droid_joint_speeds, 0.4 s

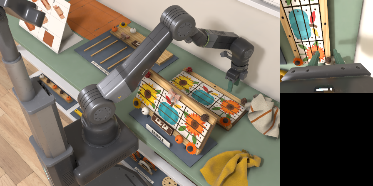R joints 9 61 55 -1 64 73, 698 -172 101, 0 -1 -100, 99 14 0, 46. Torso joints 494. Base. Camera -300 -776 1229, 41 55 -73, 79 -61 -2

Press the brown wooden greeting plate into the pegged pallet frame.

[-0.37, -0.17, 0.36, 0.00, -0.19, 0.38, 0.58, 0.000, 0.000, 0.000, 0.000]
